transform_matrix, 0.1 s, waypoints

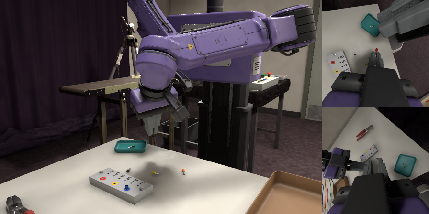R 503 -15 951, 78 -6 -62, -39 -82 -41, 19. L 540 46 904, -40 -36 -84, -83 53 16, 2. Camera 1063 414 1113, -82 -53 -24, -54 84 0
right matrix: 0.491 -0.391 0.779 0.503 -0.562 -0.825 -0.060 -0.015 0.666 -0.408 -0.625 0.951; gripper: 0.019
left matrix: -0.392 -0.830 -0.397 0.540 -0.763 0.534 -0.363 0.046 0.514 0.161 -0.843 0.904; gripper: 0.002

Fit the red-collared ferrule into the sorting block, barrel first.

right matrix: 0.457 -0.399 0.795 0.520 -0.625 -0.780 -0.033 0.001 0.633 -0.481 -0.606 0.953
left matrix: -0.651 -0.571 -0.501 0.555 -0.353 0.811 -0.467 0.025 0.673 -0.127 -0.729 0.911; gripper: 0.003
